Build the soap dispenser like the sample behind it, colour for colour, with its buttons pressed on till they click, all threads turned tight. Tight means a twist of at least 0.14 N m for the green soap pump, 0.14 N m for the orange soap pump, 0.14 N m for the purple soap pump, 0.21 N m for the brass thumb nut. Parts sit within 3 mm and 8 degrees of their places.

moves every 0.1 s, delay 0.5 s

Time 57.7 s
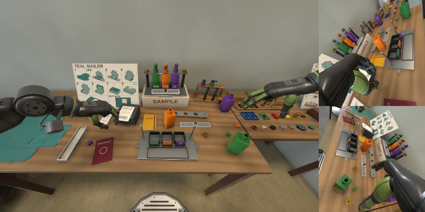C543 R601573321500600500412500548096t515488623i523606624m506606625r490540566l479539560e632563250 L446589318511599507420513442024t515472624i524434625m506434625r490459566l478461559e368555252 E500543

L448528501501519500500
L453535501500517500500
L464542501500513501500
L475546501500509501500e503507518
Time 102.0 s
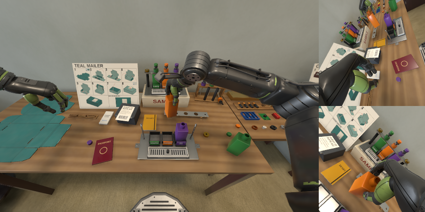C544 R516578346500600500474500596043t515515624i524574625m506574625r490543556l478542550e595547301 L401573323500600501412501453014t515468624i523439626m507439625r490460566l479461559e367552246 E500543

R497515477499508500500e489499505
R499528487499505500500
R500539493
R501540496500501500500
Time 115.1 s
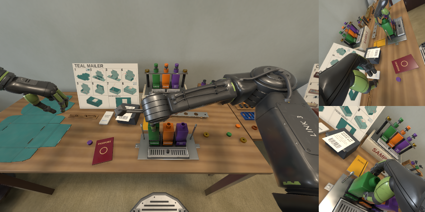C544 R495596324500600500500500600044t515515624i524574625m506574625r490543556l478542551e571540309 L401573323500600501412501453014t515468624i523439626m507439625r490460566l479461559e367552246 E500543

R502506499
R501508499
R501510499
R501511499
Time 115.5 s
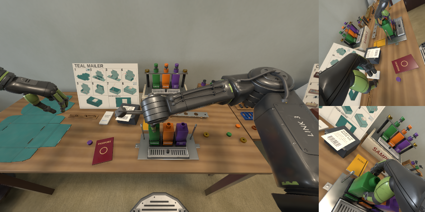C544 R495598324502600500500500600044t515515624i524574625m506574625r490543556l478542551e570540310 L401573323500600501412501453014t515468624i523439626m507439625r490460566l479461559e367552246 E500543

R501510499
R501506499
hold
hold
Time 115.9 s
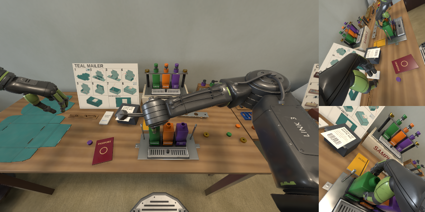C544 R495601325502600500500500600044t515515624i524574625m506574625r490543556l478542551e570543310 L401573323500600501412501453014t515468624i523439626m507439625r490460566l479461559e367552246 E500543

hold
Rt501520496i499491498m500490497
Rt500501500i500499500m500499500
Rt500498500i500502500m500502500
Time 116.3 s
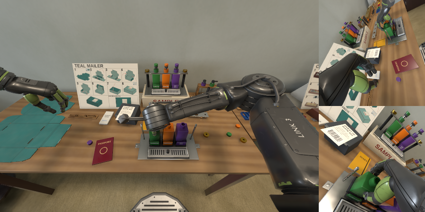C544 R495606325502600500500500600044t515515624i524574625m506574625r490543556l478542551e570545310 L401573323500600501412501453014t515468624i523439626m507439625r490460566l479461559e367552246 E500543

Rt500497500i500504500m500504500
Rt500492500i500510500m500510500r500499502l500499501
Rt500493500i500510500m500510500r500497504l501497503
Rt500497500i500506500r500499505l501498505
Rt500501500m500502500r500499503
Rt500502500r500500502l500500502
Rr500500502l500501503
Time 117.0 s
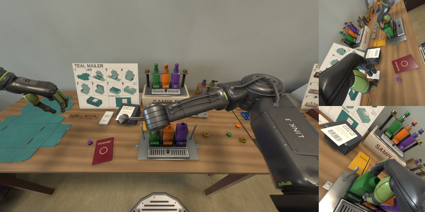C544 R495606325502600500500500600049t515512624i524576625m507576625r490543556l478542551e570545310 L401573323500600501412501453014t515468624i523439626m507439625r490460566l479461559e367552246 E500543

Rr500500502
Rr500500502l501500502
Rr500500502l500500501
R501495499r500500502l500500501
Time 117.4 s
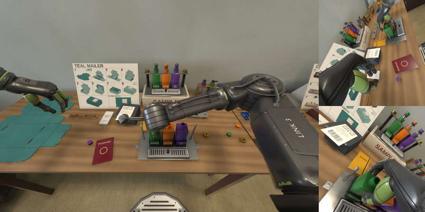C544 R495606325502600500500500600064t515507625i524585625m507586625r490541561l478539555e570545310 L401573323500600501412501453014t515468624i523439626m507439625r490460566l479461559e367552246 E500543

R501488499r500500502l500500501
R501480499
R501473499r500499501l501499501e499482497
R500468499
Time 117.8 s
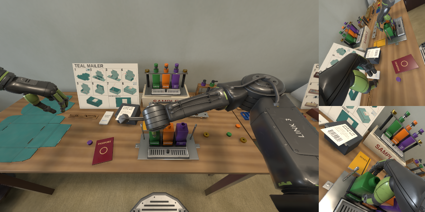C544 R495606325502600500500500600062t515508625i524585625m507586626r490541563l479540558e570545310 L401573323500600501412501453014t515468624i523439626m507439625r490460566l479461559e367552246 E500543

R501465499
R501468499
R501476500
R501486500
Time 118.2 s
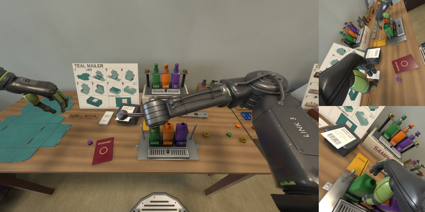C544 R495600324502600500500500600062t515508625i524585625m507586626r490541565l478540559e570543310 L401573323500600501412501453014t515468624i523439626m507439625r490460566l479461559e367552246 E500543

R501494499
hold
hold
B501500500
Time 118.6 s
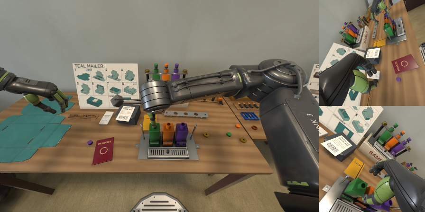C544 R495586325502600501501499600062t515508625i524585625m507586626r490540566l479539560e571535308 L401573323500600501412501453014t515468624i523439626m507439625r490460566l479461559e367552246 E500543

B509500500
B522501499
R501501503500500500500 B534501498
B539501498
B536500498
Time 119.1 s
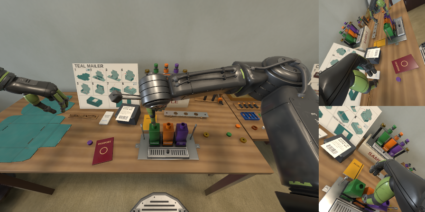C544 R495584325502600500500500600062t515508625i524585625m507586626r490540566l479539560e571533308 L401573323500600501412501453014t515468624i523439626m507439625r490460566l479461559e367552246 E500543

B526500499
hold
hold
hold
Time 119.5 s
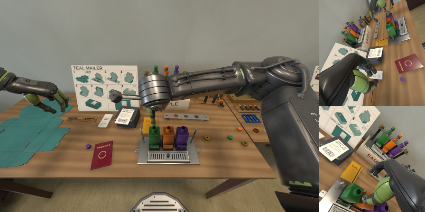C543 R495584326502600501500499600062t515508625i524585625m507586626r490540566l479539560e571534310 L401573324500600502412501453014t515468624i523439626m507439625r490460566l479461559e367552249 E500543

hold
hold
hold
hold
